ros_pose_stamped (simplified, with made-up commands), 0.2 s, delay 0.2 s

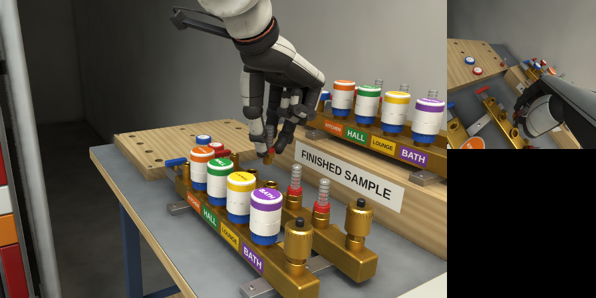R 636 -245 981, 1 0 -100, 99 15 1, 11, tips 21 49 176, 34 82 178, 8 82 177, -14 61 80, -31 60 72. Base. Camera 153 -672 1202, 62 70 -34, 75 -66 2
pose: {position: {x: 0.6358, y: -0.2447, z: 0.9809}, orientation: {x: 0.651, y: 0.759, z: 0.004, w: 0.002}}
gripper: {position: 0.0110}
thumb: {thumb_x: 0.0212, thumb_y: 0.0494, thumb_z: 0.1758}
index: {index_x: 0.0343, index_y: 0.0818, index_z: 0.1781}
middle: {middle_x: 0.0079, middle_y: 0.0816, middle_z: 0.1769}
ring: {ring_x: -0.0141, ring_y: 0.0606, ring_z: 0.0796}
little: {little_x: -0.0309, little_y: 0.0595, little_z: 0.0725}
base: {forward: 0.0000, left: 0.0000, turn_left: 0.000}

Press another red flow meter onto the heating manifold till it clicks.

pose: {position: {x: 0.6138, y: -0.2790, z: 0.9679}, orientation: {x: 0.652, y: 0.759, z: 0.001, w: -0.001}}
gripper: {position: 0.0000}
thumb: {thumb_x: 0.0242, thumb_y: 0.0724, thumb_z: 0.1673}
index: {index_x: 0.0303, index_y: 0.0668, index_z: 0.1720}
middle: {middle_x: 0.0079, middle_y: 0.0711, middle_z: 0.1719}
ring: {ring_x: -0.0147, ring_y: 0.0613, ring_z: 0.0789}
little: {little_x: -0.0309, little_y: 0.0595, little_z: 0.0715}
base: {forward: 0.0001, left: 0.0000, turn_left: 0.000}
